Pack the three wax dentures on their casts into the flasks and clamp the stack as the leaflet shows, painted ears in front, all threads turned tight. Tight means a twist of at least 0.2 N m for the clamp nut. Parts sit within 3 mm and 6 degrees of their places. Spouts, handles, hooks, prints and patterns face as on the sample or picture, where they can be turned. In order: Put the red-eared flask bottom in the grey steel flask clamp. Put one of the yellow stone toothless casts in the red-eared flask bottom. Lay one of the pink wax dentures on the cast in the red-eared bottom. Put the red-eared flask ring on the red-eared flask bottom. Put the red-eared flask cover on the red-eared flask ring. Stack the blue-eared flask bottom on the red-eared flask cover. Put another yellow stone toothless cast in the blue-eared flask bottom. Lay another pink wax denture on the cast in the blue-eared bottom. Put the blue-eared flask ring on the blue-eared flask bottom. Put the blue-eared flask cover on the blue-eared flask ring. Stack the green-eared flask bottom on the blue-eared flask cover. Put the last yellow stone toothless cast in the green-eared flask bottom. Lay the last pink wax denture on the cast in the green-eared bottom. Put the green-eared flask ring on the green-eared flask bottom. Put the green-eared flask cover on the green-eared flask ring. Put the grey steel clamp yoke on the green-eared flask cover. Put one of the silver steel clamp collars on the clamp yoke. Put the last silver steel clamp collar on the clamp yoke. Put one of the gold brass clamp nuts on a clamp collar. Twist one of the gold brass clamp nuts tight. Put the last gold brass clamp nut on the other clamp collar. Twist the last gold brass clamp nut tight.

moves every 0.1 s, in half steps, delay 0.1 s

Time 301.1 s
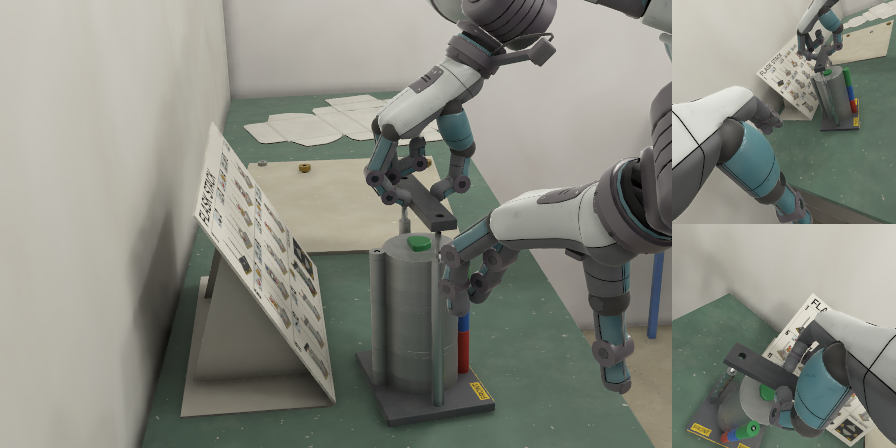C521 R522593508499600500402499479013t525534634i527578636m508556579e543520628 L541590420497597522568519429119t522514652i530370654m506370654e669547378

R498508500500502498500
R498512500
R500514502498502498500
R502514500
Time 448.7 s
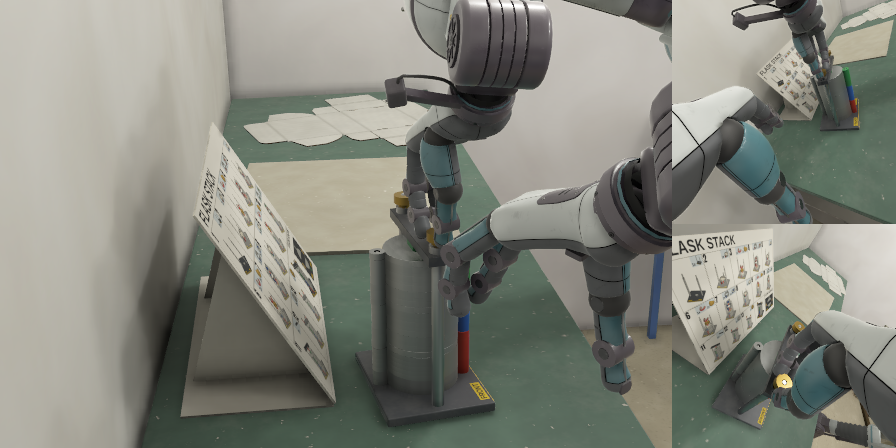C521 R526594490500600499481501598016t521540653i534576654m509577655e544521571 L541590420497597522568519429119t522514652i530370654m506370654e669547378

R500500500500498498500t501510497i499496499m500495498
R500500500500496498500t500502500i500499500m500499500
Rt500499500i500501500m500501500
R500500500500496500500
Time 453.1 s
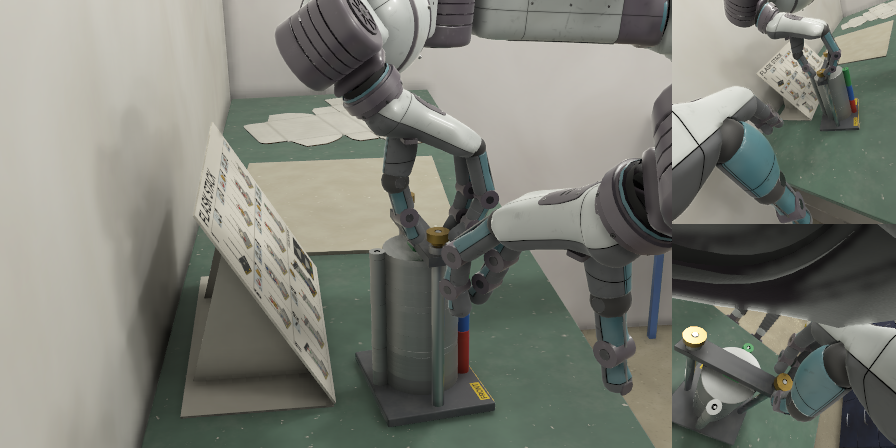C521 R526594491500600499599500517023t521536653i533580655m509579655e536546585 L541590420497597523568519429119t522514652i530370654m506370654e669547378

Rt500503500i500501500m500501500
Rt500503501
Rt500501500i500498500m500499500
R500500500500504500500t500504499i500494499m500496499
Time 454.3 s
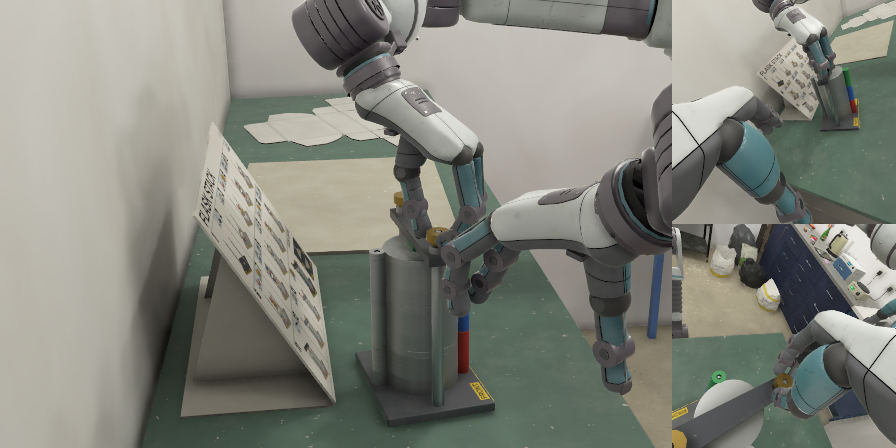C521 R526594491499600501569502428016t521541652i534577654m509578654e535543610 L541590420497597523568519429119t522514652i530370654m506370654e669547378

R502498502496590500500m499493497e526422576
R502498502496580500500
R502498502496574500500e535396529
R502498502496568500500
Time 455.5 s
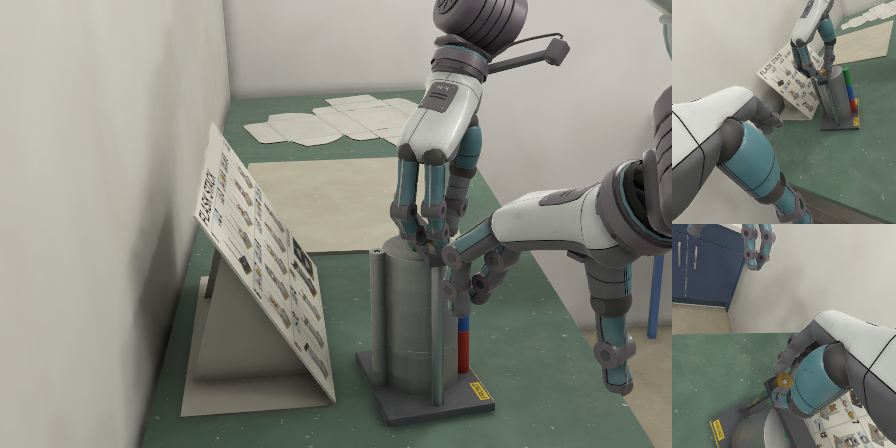C521 R527594491500600500433500426016t522541652i534577655m508578654e553494617 L541590420497597523568519429119t522514652i530370654m506370654e669547378

R502498496500592502500
R502498496502600502500
R502498496504606502500e519468382
R500498496504608502500e512488380
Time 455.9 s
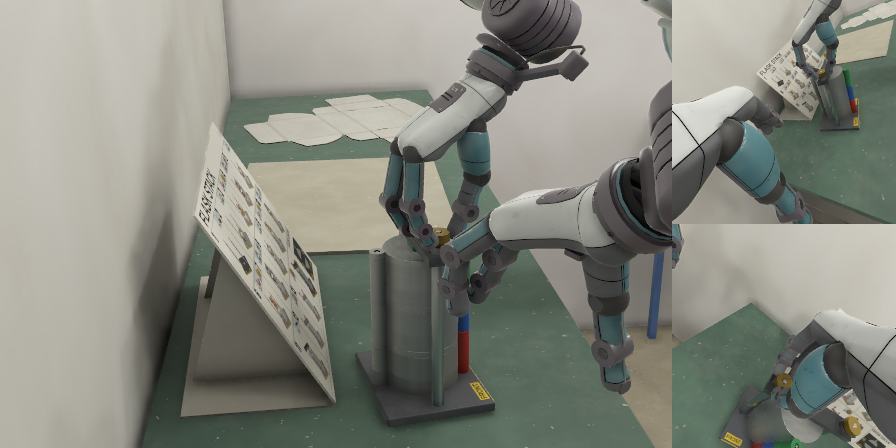C521 R527594490501600499401501484016t522541652i534577655m508577654e550497606 L541590420497597522568518429119t522514652i530370654m506370654e669547378

R498498496504606502500e490534396
R498498496504604502500t501513496i498492497e462592415
R498498498502604500500e449628433
R498498498502604500500e467604435
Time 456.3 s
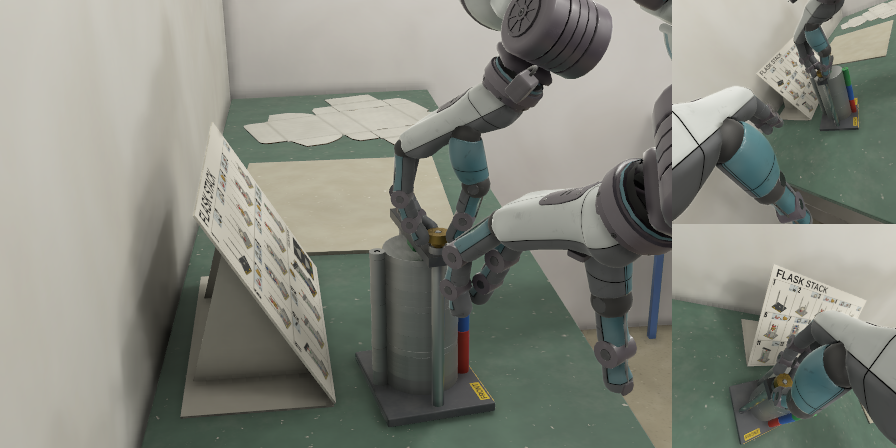C521 R527594490500600499418501558016t522541652i534576654m508578654e548505586 L542590420497597522568519429119t522514652i530370654m506370654e669547378

R498498500504602500500
R500498498504586500500m500495498
R500498500504562498500e505514465
R500498500502532498500
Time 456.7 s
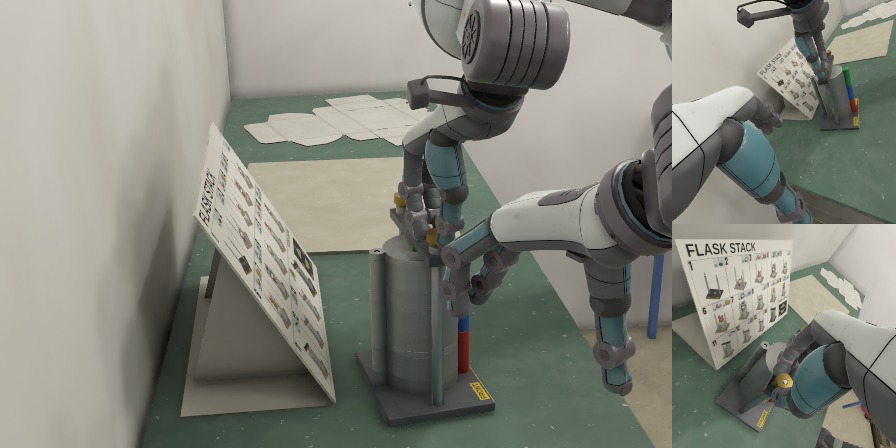C521 R526594489500600499472501596016t522541652i534576654m508578654e543521574 L541590420497597522568519429119t522514652i530370654m506370654e669547378

R500498500502512500500
hold
hold
R500498500500498500500t501510497i499494498m500496498
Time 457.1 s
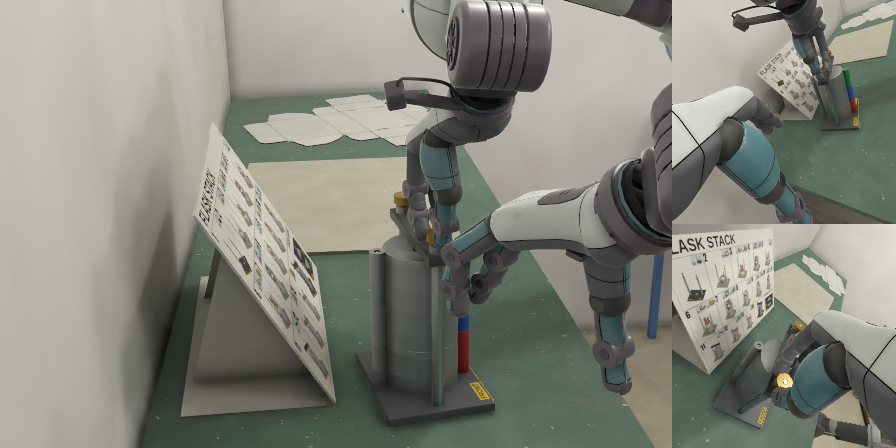C521 R526594490500600500481500598016t522541652i534576654m508577654e544521571 L541590420497597522568519429119t522514652i530370654m506370654e669547378

Rt500503499i499498499m500498499
R500498502500498500500t500499500i500501500m500501500
R500498502500496500500
R502498500500478500500t500499500i500501500m500501500
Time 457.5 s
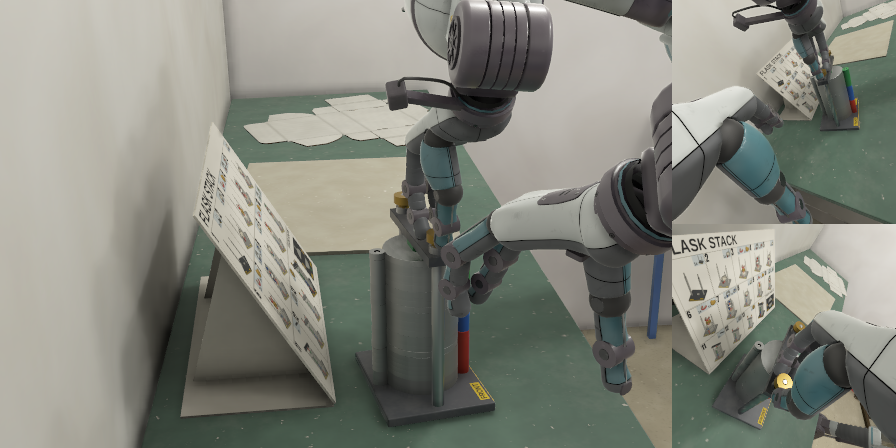C521 R526594490500600500480501598019t522539653i534578654m508578654e544521571 L541590420497597523568519429119t522514652i530370654m506370654e669547378

R502498500500456500500i500501500m500501500
R502500502500430500500t500497500i500503500m500503500
R502500502500408500500t500495500i500505500m500506500
R502500502500396500500t500495500m501506500
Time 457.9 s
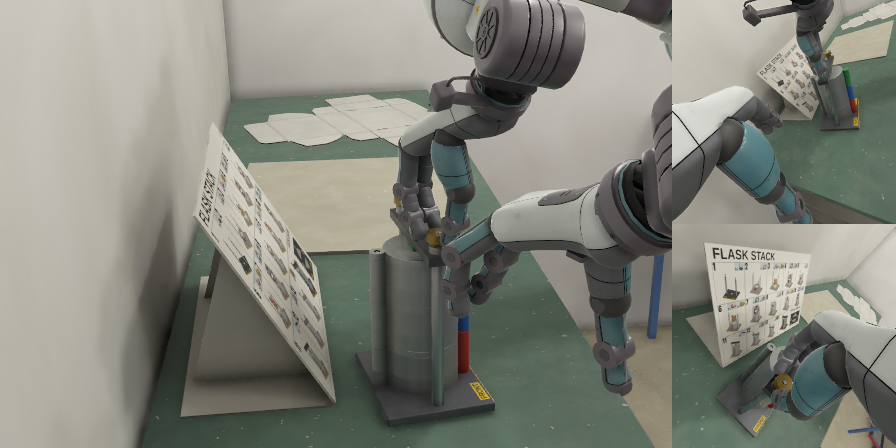C521 R527594490501600500444500583023t522537653i534580654m508581654e544519576 L541590420497597523568519429119t522514652i530370654m506370654e669547378

R502498502500392500500t500496500m501502500
R502500504498392500500
R502500504498394498500e483524616
R503500506498394498500
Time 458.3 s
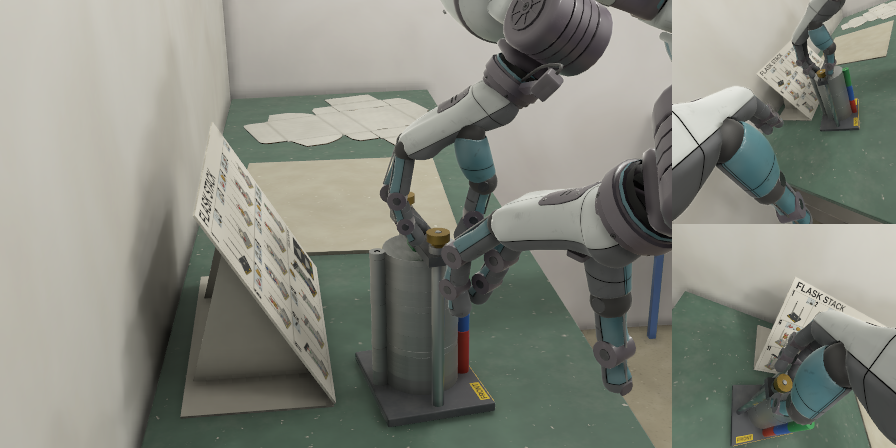C521 R527594490500600502402500519031t521533653i534584654m509585654e541517593 L541590420497597523568519429119t522514652i530370654m506370654e669547378

R500500504498394498500t500499501e492536621
R498500504496398498500
R498502504496404498500e500544599
R498502502496414498500
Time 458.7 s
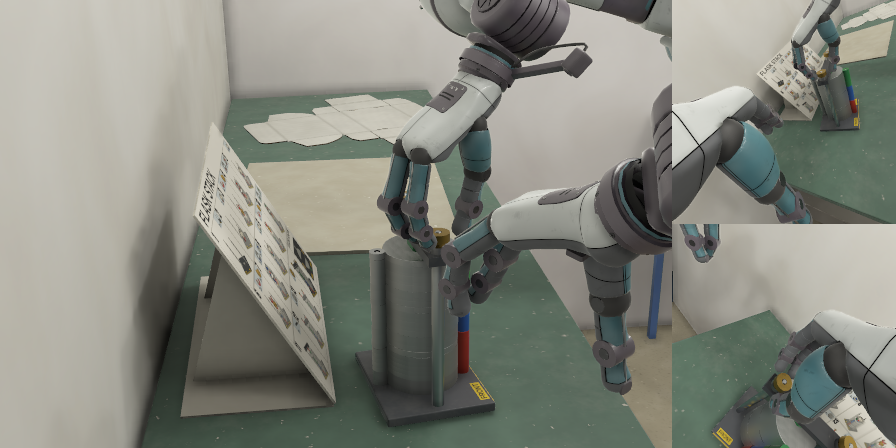C521 R527594491499600502415500447032t521532653i534584654m509584654e539524616 L541590420497597523568519429119t522514652i530370654m506370654e669547378

R498500500498422498500
R498500500498424498500e498544544
R496500500498426498500
R496500500498428496500
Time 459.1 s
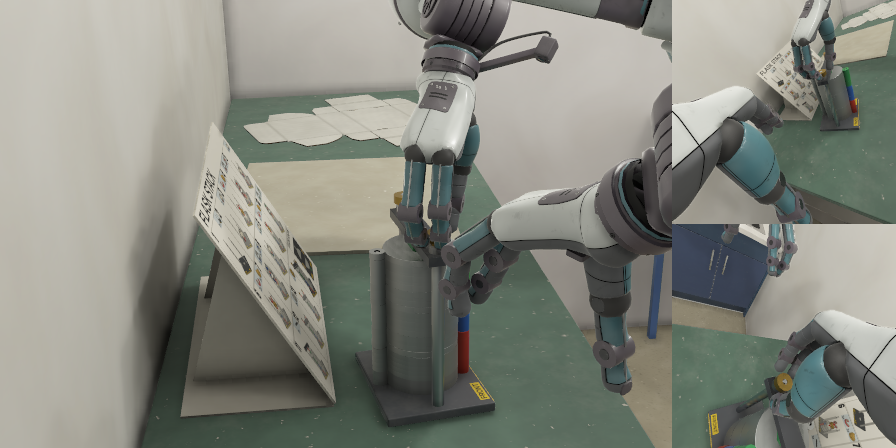C521 R527594491497600501459500409032t521532654i534584654m509584654e539532628 L541590420497597523568519429119t522514652i530370654m506370654e669547378

R496500500500430496500
R496502500500428496500e489562487
R498502498500426496500
R498500498500422498500
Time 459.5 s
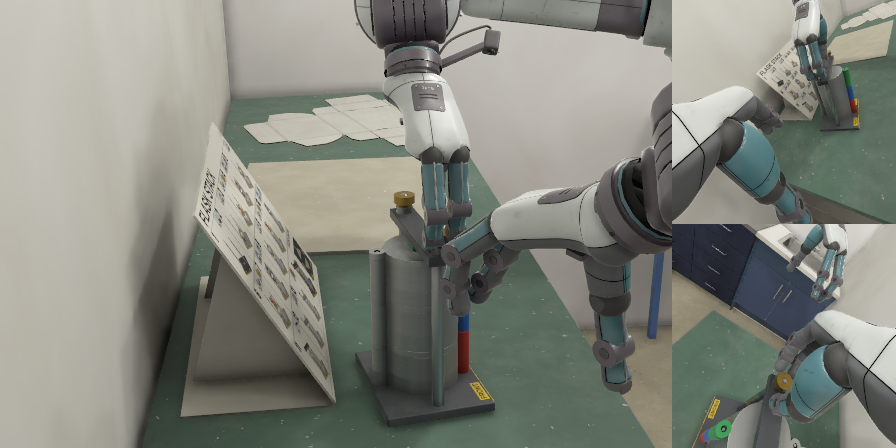C521 R526594492498600500510500401032t521532654i534584654m509584654e537544629 L541590420497597522568519429119t522514652i530370654m506370654e669547378

R498504498502416498500
R498500496502408498500e486542417
R498500496502400498500
R500500496504394498500e493504384
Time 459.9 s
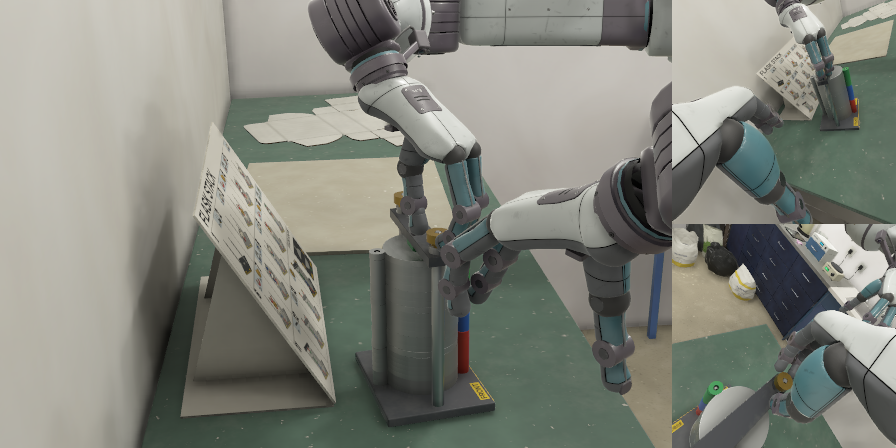C521 R525595492498600499568500426032t521532654i534584654m509584654e535556617 L541590420497597522568518429119t522514652i530370654m506370654e669547378

R499500494504392500500e498484376
R501500494504394500500e504478379
R502498496504412500500e508466401
R502498496504432500500e511446429
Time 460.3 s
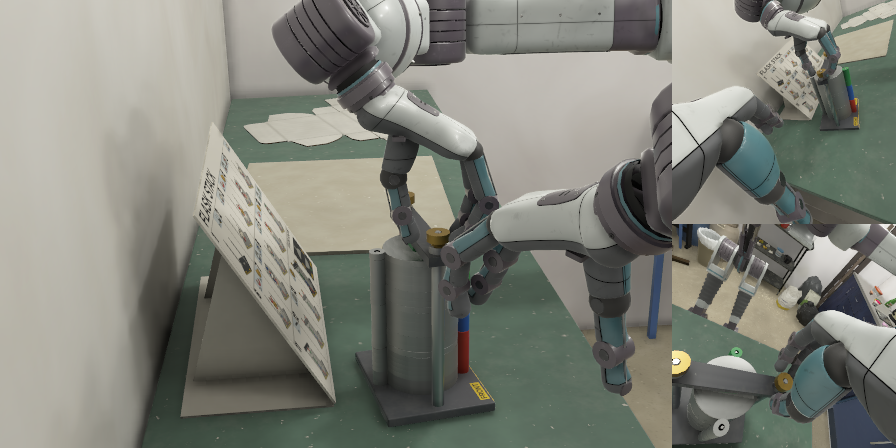C521 R525595491499600497600501494032t521532654i534584654m509584654e534555594 L541590420497597522568518429119t522514652i530370654m506370654e669547378

R500498500504460500500e508454455
hold
hold
R500500500
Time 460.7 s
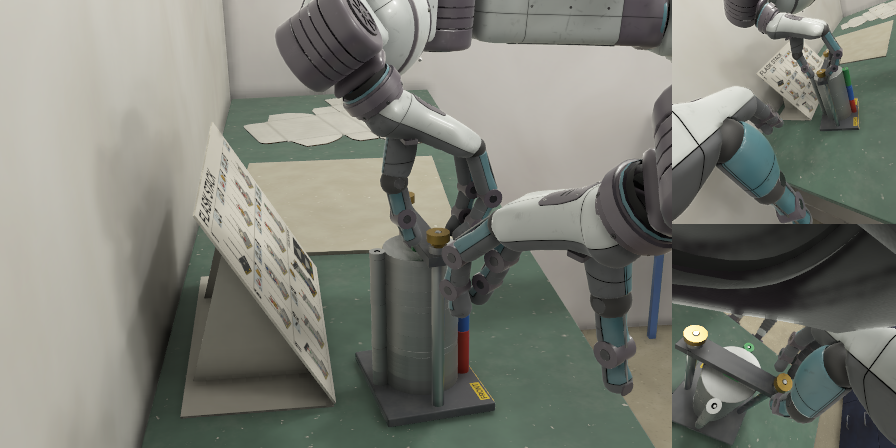C521 R526594491500600499598500518032t521532654i534584654m509584654e535548585 L542590420497597522568519429119t522514652i530370654m506370654e669548378

Rt500502500
Rt500506500i499497501m500497501e502490502
R500500500500502500500i499496501m500496501
Rt500506500i500495500m500495500e503484506
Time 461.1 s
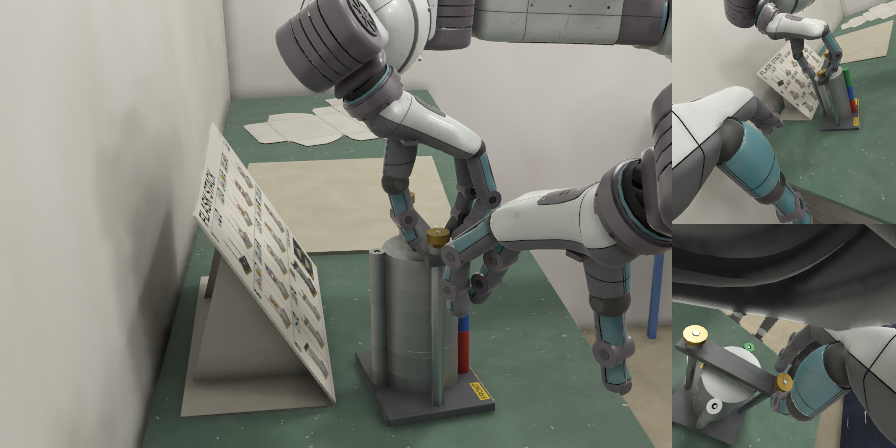C521 R525594490500600499598500518027t521535654i534582655m509583655e536547584 L541590420497597523568519429119t522514652i530370654m506370654e669547378

Rt500505500i500493500m500494500
Rt500505500i500493500m500494500
Rt500503499i500497499m500498499
Rt501516495i499493497m499493496
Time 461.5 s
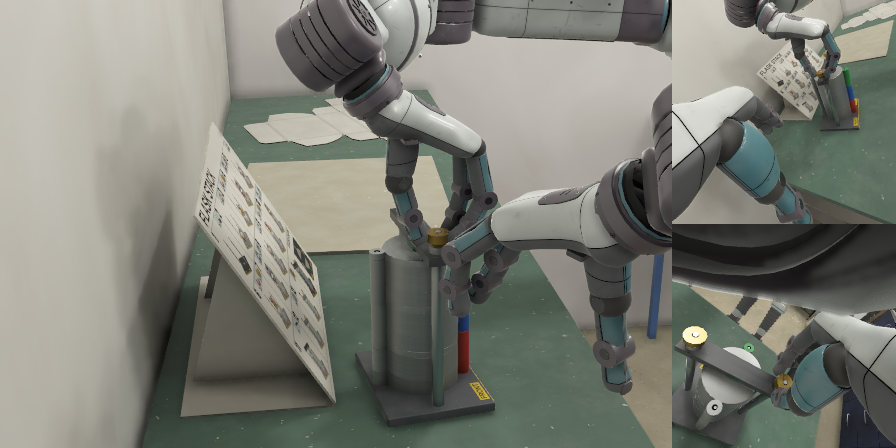C521 R526594491500600499599500517018t521539654i534577656m509579656e536545585 L542590420497597522568519429119t522514652i530370654m506370654e669547378

Rt503528490i498488495m499487494
Rt504533486i497485494m499484493
R502498500500502500500t504531487
R502498500500516500500t504531487i497484494m499483493
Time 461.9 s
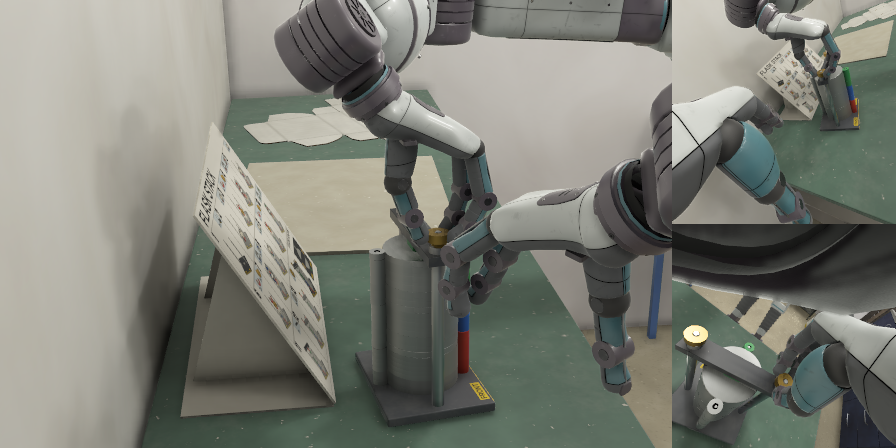C521 R525595491500600499599500517014t522542653i534576654m509578654e536545585 L541590420497597523568519429119t522514652i530370654m506370654e669547378

R502498500500536500500
R502498502500566500500t503530488i497484495m499485494e493500567
R502498504500590500500t501524491i498488496m500489495
R502498504498602500500e497486613
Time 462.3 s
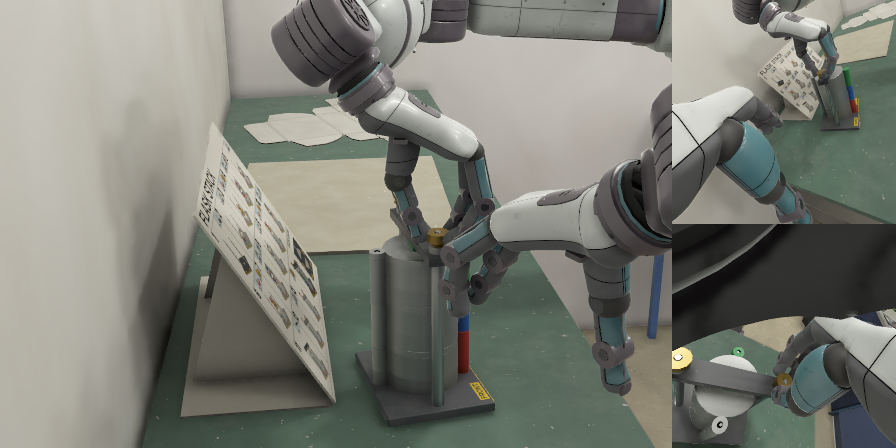C521 R525595491499600500598501482014t523542653i534576654m508577654e535546592 L541590420497597523568519429119t522514652i530370654m506370654e669547378

R502498502498604500500t501527489i497486495m500487494
R502498502496604500500t502530488i497485495m500485494e513460613
R502498502496600500500t502532487i497484494m499485493
R502498502496594500500e524426580
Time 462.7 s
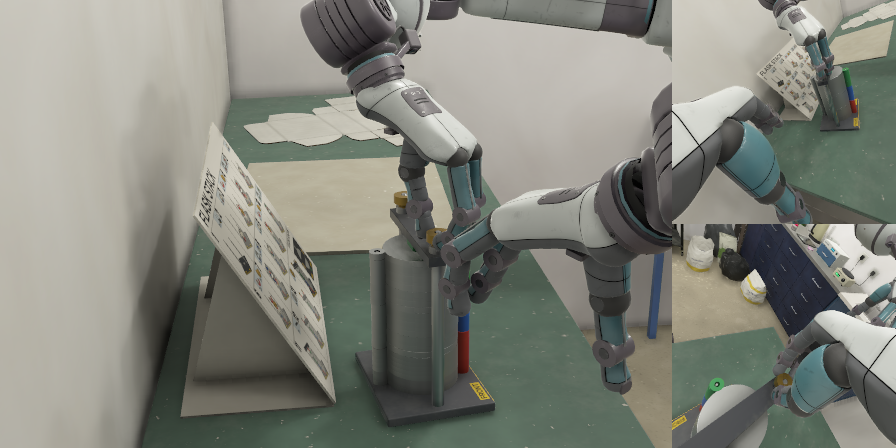C521 R526595491499600501559502419014t522542653i535576654m509578654e536540614 L541590420497597523568519429119t522514652i530370654m506370654e669547378

R502498500496584500500m499484493
R502498500496578500500e535396533
R502498500498568500500
R502498500498560502500e545380488
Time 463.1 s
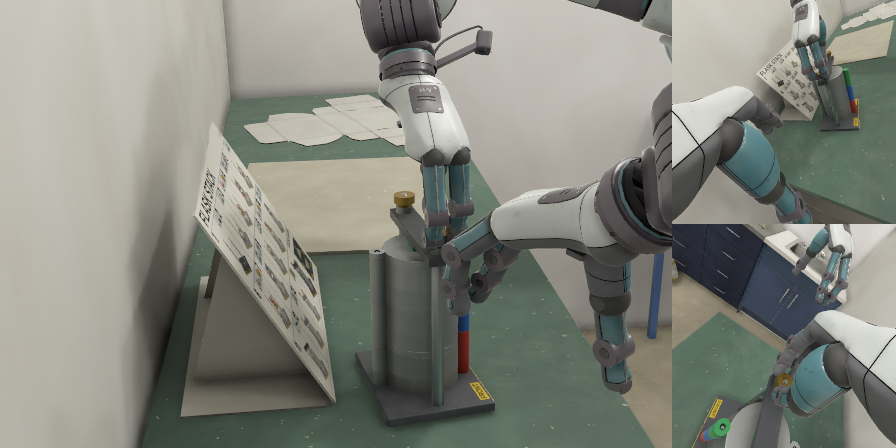C521 R526595491499600500503500400013t522542653i535575654m508577654e541523626 L541590420497597523568519429119t522514652i530370654m506370654e669547378

R500498500500558502500
R500498500500556500500
R500498500500554500500e549402451
R500498500500552500500e529444465
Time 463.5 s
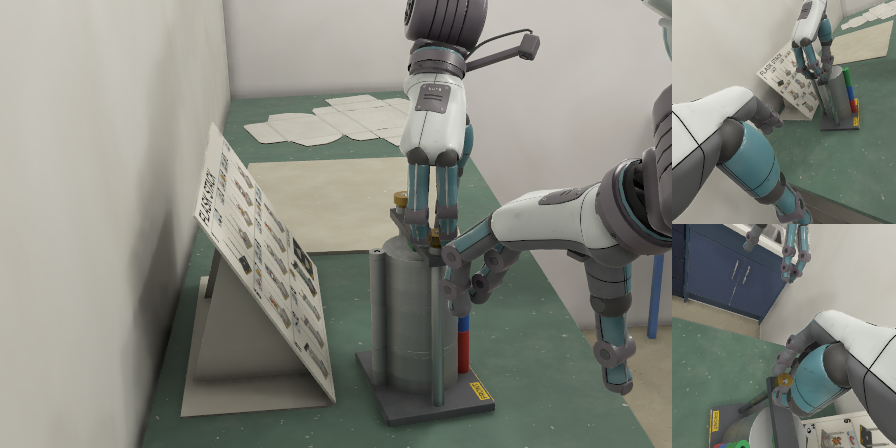C521 R527594491500600500462500407013t521542653i535575654m508577654e551498621 L542590420497597523568519429119t522514652i530370654m506370654e669547378

R500496498500552502500e504488482
R500498498500558502500e483524492
R500498498500574500500e468548485
R500498498500588500500e476532458
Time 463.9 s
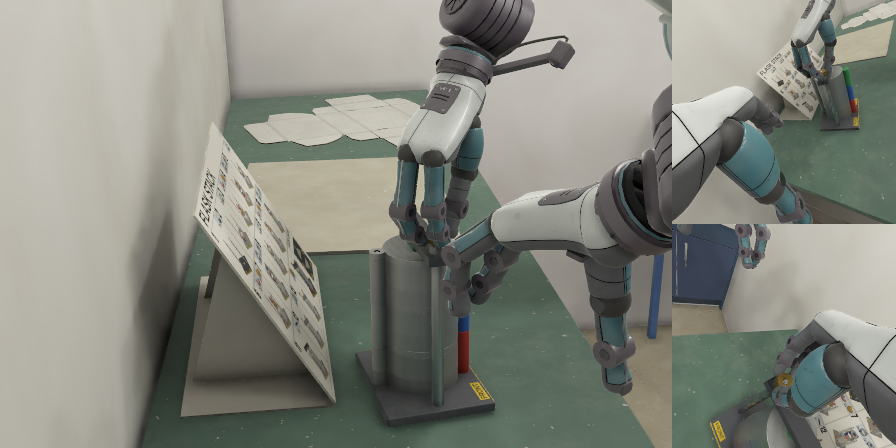C521 R527594491499600500428500430013t521543653i535575654m508577654e553494616 L541590420497597523568519429119t522514652i530370654m506370654e669547378

R500498498500596500500
R500498496502600502500e516468394
R498498496502604502500e509488389
R498496498502602502500e498514398
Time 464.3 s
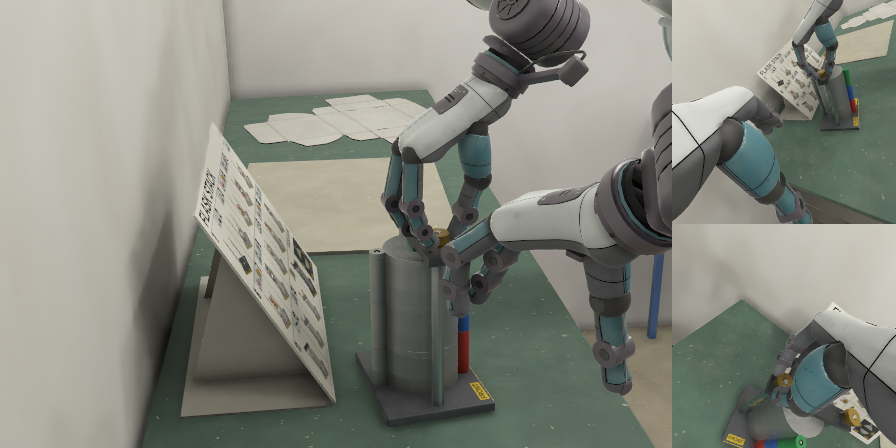C521 R527594490500600500400500493013t521542653i535575654m508577654e551496602 L541590420497597522568519429119t522514652i530370654m506370654e669547378

R498498500502584500500e492528420
R498498500502564500500e483544447
R500496500502554500500e470568465
R498496502502552500500e467580469
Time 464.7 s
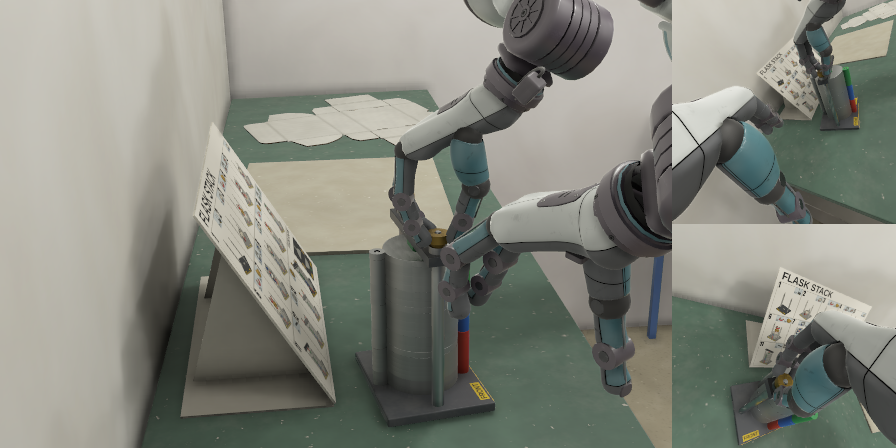C521 R527594489500600499413500549013t520542653i535574654m508578654e549501586 L541590420497597522568519429119t522514652i530370654m506370654e669547378

R498498502502552500500e469582473
R500498502500552500500t507532487i496486495e479566472
R500498502500552500500
R500498502502552500500
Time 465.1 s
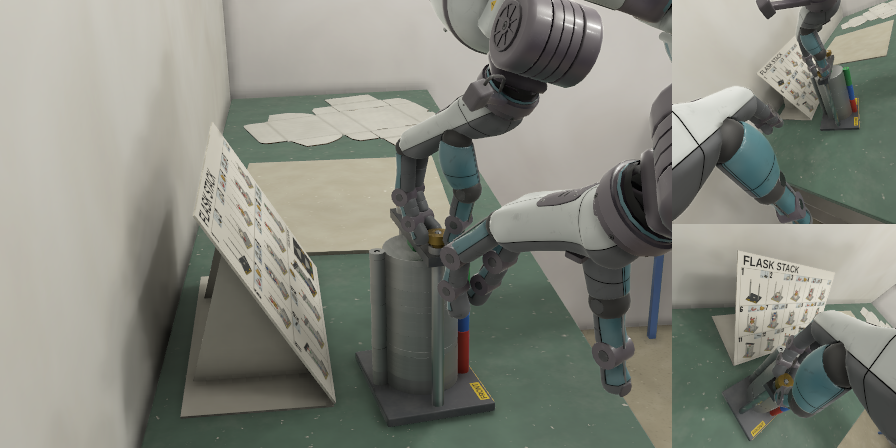C521 R527595489500600499437501577013t518542653i534574654m508579655e543518580 L541590420497597522568519429119t522514652i530370654m506370654e669547378

R500498502502552498500
R500498502500550498500
R502498504500532500500t511532487m500481491
Re503496492
